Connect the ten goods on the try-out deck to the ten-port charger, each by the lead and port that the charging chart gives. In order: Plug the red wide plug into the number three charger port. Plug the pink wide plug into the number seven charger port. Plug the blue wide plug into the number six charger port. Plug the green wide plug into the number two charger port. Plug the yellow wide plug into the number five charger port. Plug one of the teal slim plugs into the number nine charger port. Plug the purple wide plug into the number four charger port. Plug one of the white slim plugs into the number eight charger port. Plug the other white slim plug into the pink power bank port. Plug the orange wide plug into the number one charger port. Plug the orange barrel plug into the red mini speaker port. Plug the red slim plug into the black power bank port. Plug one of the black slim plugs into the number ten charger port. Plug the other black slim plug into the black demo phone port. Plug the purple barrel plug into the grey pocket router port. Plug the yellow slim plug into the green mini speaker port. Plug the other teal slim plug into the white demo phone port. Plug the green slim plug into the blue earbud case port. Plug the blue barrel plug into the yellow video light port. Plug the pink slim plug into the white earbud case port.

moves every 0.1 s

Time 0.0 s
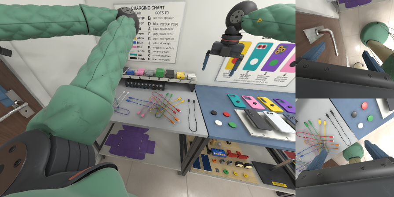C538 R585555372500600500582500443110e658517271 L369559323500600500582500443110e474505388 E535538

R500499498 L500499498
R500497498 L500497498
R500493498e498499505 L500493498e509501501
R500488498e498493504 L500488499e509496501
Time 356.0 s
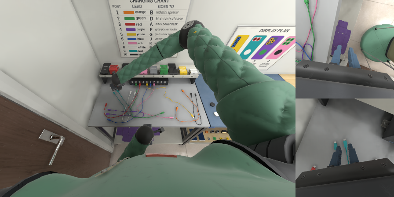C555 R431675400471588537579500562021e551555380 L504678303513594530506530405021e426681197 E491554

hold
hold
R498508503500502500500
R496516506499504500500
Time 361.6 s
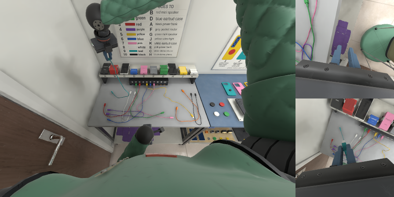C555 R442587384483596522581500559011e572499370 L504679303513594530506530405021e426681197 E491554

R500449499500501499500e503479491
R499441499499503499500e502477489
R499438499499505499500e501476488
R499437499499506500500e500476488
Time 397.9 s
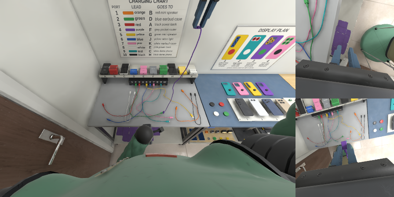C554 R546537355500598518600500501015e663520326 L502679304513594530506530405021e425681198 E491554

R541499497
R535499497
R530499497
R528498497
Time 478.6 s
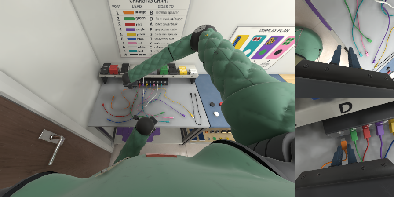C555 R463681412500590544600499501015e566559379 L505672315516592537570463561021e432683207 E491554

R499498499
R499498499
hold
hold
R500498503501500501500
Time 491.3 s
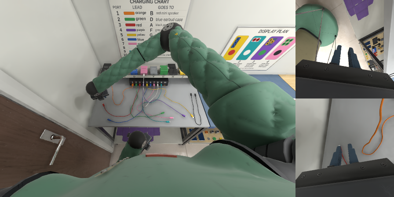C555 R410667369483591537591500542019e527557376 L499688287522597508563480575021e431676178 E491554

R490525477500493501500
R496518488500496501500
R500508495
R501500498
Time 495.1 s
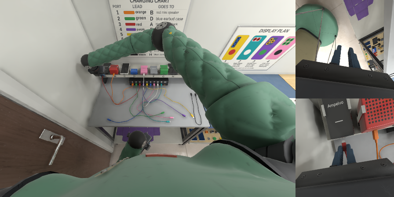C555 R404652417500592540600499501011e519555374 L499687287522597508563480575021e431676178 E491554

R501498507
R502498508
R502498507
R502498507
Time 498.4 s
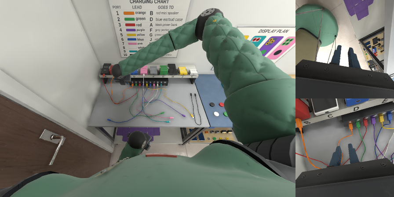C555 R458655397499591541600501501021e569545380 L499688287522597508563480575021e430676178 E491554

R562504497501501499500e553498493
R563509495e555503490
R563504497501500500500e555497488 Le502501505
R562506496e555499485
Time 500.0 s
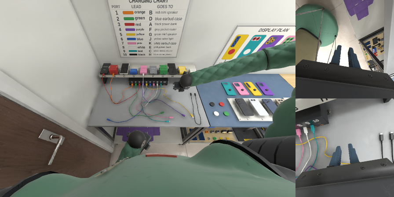C555 R563666393499589545600501500021e660543335 L498687287522597508563480575021e429676179 E491554

R560506496e540508449
R558508496e541523441 Le502500503
R557509496e537530438
R545514496e524526455
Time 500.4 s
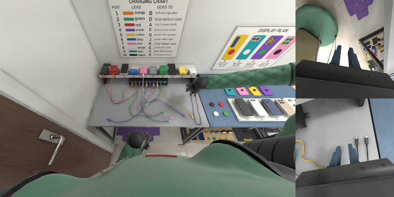C554 R588670392499589546600501500021e676552311 L497687287522597508563480575021e428676179 E491554

R531516498501500499500e512520474
R513511499e505512489
R503503500
R499498500
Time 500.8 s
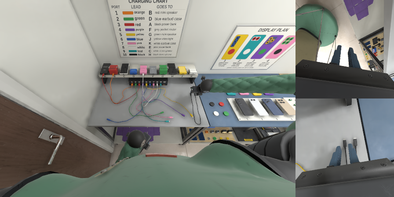C554 R596675392499589546600500501021e680556303 L497687288522597508563480575021e428676179 E491554

hold
hold
hold
hold
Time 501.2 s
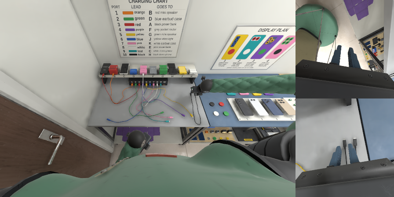C554 R597675392500589547600500500021e680557303 L497687288522597508563480575021e428676179 E491554

R498499499
hold
R498498498
hold
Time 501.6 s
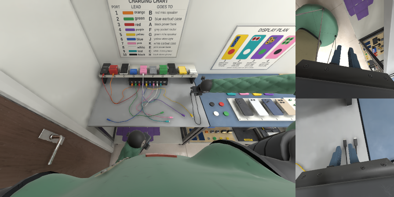C554 R596675392500589546600500500021e680557303 L497687288522597508563480575021e428676179 E491554

R499498499
R499502502501502500500
R499510506501506500500
R499516507500508500500
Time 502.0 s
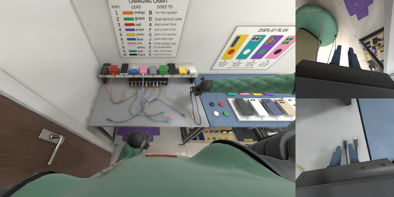C554 R596677393501588547600500496021e679558306 L497687288522597508563480575021e428676179 E491554

R499517506500507500500
R499514503501505500500
R499510500
R499507498
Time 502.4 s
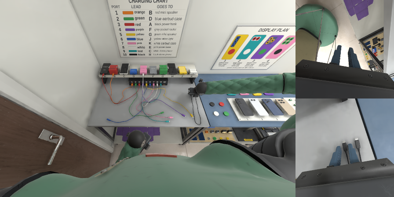C555 R596684395505588547599501489021e676561310 L497687287522597508563480575021e428676179 E491554

hold
hold
R500498499500500500478
hold
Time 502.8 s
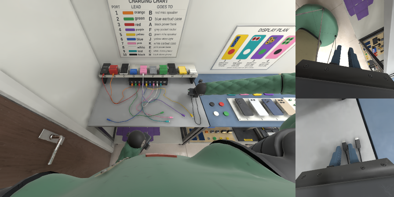C554 R596685395505588547599501489021e676561311 L497687287522597508563480575021e428676179 E491554

hold
hold
hold
hold
R499481498500496500500e503491495
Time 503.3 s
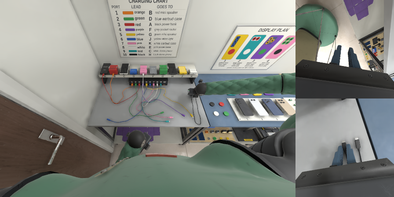C554 R596685395505588547599501489011e676561311 L497687287522597508563480575021e428676179 E491554

R498462498500493500500
R498449498500493500500
R497446496500494499500
R495444497500496500500
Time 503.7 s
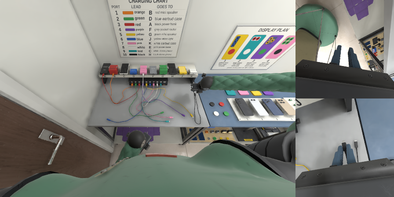C554 R595667394500588548600500499011e681555301 L497687287522597508563480575021e428676179 E491554

R493443498
R490443498e506489487
R486446499
R474455502
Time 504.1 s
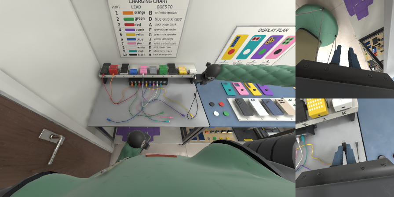C554 R591644394499588547600501500011e684551295 L497687288522597508563480575021e428676179 E491554

R461469505
R451485509
R446500510e472492555
R448512510
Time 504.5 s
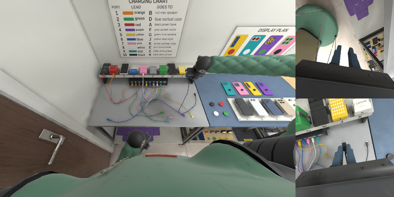C554 R573637397500588547600501500011e676548312 L497687288522597508563480575021e428676179 E491554

R449517510
R450523509499499500500
R454525510e461508549
R456529512500500500500
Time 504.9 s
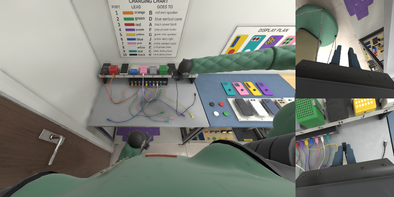C555 R552647401500589546600500500011e660550334 L498687287522597508563480575021e429676179 E491554

R459531515
R468537518
R479542521e468522527
R490545519e474521520
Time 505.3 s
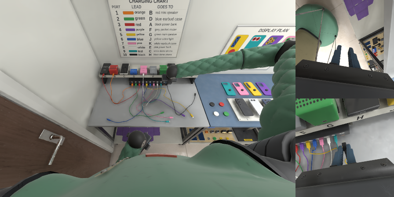C555 R539663409500589546600500500011e646558348 L498687287522597508563480575021e429676178 E491554

R497542515e481521513
R500534509e488520507
R501525505e491515505
R500512502
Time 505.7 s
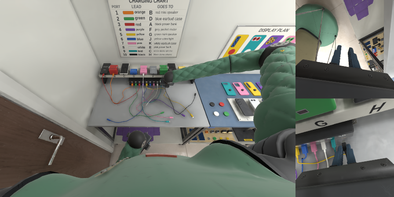C555 R538679414500589547600500500011e640565352 L498687287522597508563480575021e429676178 E491554

hold
hold
hold
hold
hold
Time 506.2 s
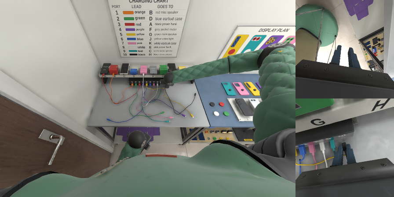C555 R538680414500589547600500500011e639565352 L498687287522597508563480575021e429676178 E491554

R500498503
R500498507501500500500
R500499508
R500499507
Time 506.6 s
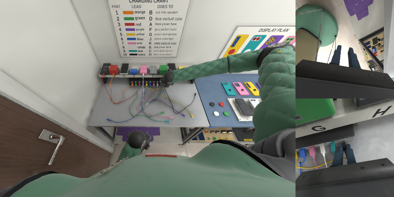C555 R538680417499588547600501500011e639566353 L498687287522597508563480575021e429676178 E491554

R500499506
R500499508
R500499509
R500499509
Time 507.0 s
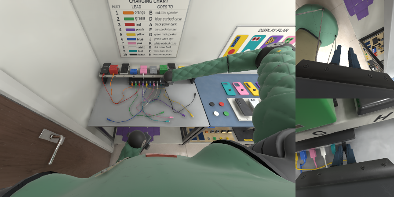C554 R538680419499589546600501500011e638566354 L498687288522597508563480575021e429676179 E491554

R500499506
hold
R500499503
R500499500
R500499499
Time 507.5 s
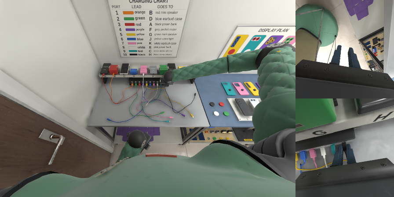C555 R538680419499588547600500500011e638566353 L498687288522597508563480575021e429676179 E491554

hold
hold
R500498499500500499510
hold
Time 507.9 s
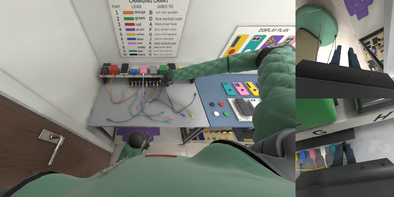C555 R538680418500588547600500500011e638566353 L498687287522597508563480575021e429676178 E491554

hold
hold
R499496497
R499487488e504493498
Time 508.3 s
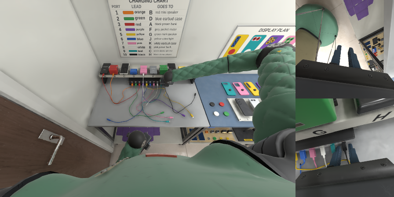C555 R538679417500588547600500500021e639566353 L498687287522597508563480575021e429676178 E491554

R500477477e510488494
R502472464500502500500e517490488
R508474456499504500500e522493483
R527482462499506500500e528493476
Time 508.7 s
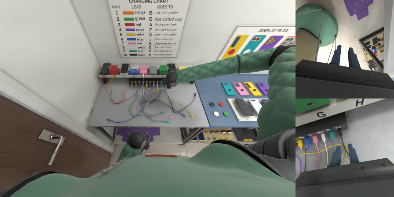C555 R541669403502588547600500497021e646562348 L498687287522597508563480575021e429676178 E491554

R545493474499507500500e535494468
R556499483498508500500e538496462
R558500488498509500500e534497462
R559501490498509500500e533494461
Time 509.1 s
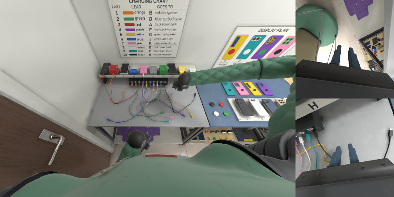C555 R565668396507590544599500484021e661559332 L498687287522597508563480575021e429676179 E491554

R556501491498509500500e530494462
R558500491498509500500e529496459
R557501491498508500500e527496459
R557503491499508500500e523497461
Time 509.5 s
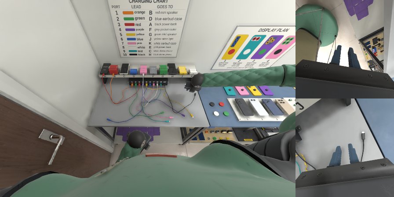C554 R590669393511591540596500472021e674557315 L497687287522597508563480575021e429676179 E491554

R552505491499507500500
R538511493499505500500
R525514496499503500500
R510509498
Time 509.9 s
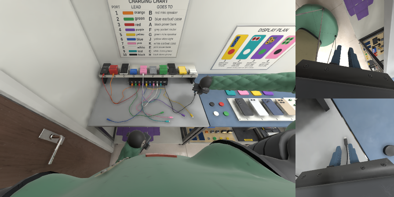C554 R604675392513591538594500466021e679557304 L497687288522597508563480575021e428676179 E491554

R503502499
hold
hold
R501507503500502500500
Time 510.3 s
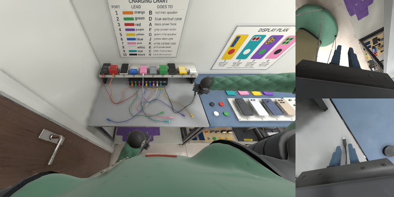C554 R605675392514591538594500466021e680557304 L497687288522597508563480575021e428676179 E491554

R502515508500504500500
R501518507
R501516504501502500500
R500513500e494502511
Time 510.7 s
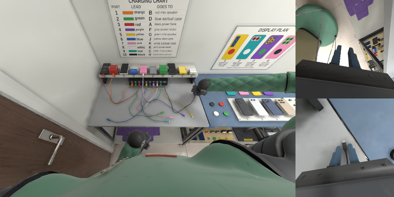C555 R606684394515591538592500462021e677560308 L497687287522597508563480575021e428676179 E491554

R500509499e495501509
Re496502506
hold
hold
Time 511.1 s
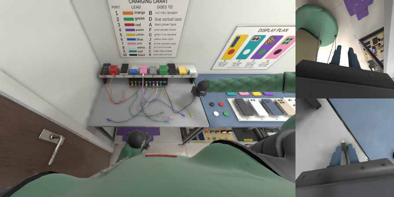C554 R606686394515591538592500462021e676560311 L497687287522597508563480575021e428676179 E491554

R499499499500500500479
hold
R499498499
hold
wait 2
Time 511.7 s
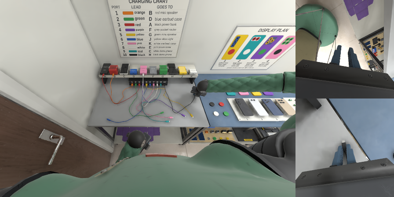C554 R606686394515591538592500462011e676560311 L497687287522597508563480575021e428676179 E491554

R499482499
R498465500500498499500
R494452500500496500500
R489445502500494500500
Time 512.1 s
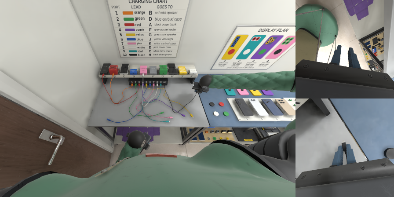C554 R604671395514591539594500466011e679557305 L497687287522597508563480575021e428676179 E491554

R485442503500492500500
R481444505500490500500e505486492
R476448507500489500500
R469456507500489499500
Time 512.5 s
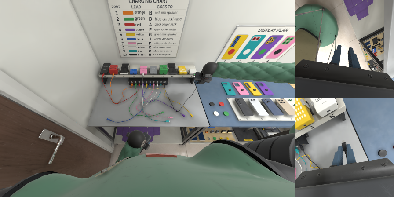C554 R595648397508591540598500480011e681551301 L497687288522597508563480575021e428676179 E491554

R459478507500489500500
R450498509500489500500
R448513514500490500500e473500549
R450517519500491500500e469500551
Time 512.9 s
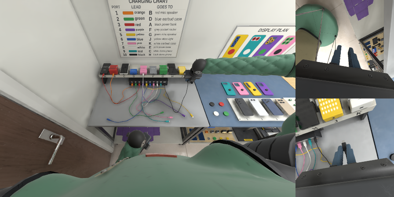C554 R575649403502591541600500495011e674551316 L497687288522597508563480575021e428676179 E491554

R458512525500493500500
R469506527500496500500
R479501524
R487499517
